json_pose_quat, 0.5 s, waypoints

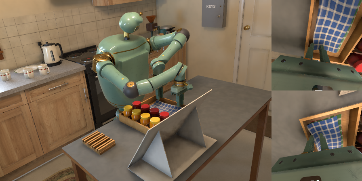R 516 -57 74, 0 1 -100, -11 -99 -1, 20. L 357 -41 73, 1 0 -100, -10 -99 0, 20. Base. Camera 1149 -1114 716, -62 67 -40, 76 65 -9
{"right": {"position": [0.516, -0.057, 0.074], "rotation": [0.003, -0.999, 0.054, 0.000], "gripper": 0.020}, "left": {"position": [0.357, -0.041, 0.073], "rotation": [0.001, 0.999, -0.051, 0.005], "gripper": 0.020}, "base": [0.000, 0.000, 0.000]}

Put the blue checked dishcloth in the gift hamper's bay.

{"right": {"position": [0.516, -0.058, 0.081]}, "left": {"position": [0.357, -0.042, 0.080]}}
